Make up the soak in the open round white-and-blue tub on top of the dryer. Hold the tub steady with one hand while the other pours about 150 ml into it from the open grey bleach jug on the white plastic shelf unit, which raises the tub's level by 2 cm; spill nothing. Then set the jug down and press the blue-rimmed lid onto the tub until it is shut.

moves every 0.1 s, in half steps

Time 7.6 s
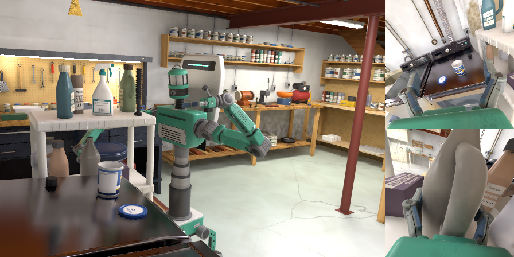C511 R361637693551500414414500449094e357600813 L499545646418507443445519581116e599603690

hold
hold
hold
hold
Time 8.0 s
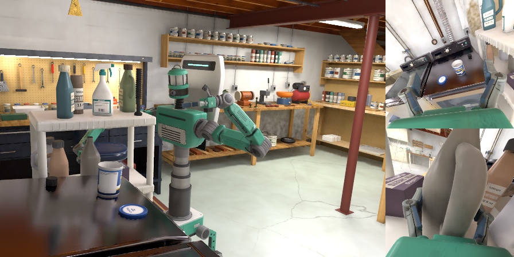C511 R361637693551500414414500449094e357600813 L499545646418507443445519581116e599603690

R502492504
R502490506
hold
hold
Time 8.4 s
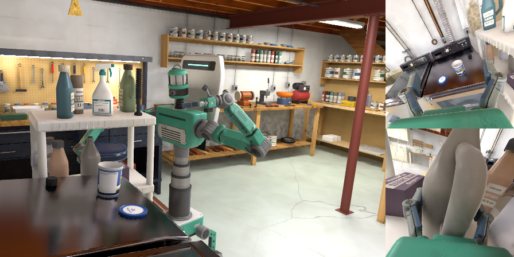C511 R361637693552501414414500448094e357599813 L499546645418507443445519581116e599603690

R500490504
hold
R500490506
R498488508504500504500
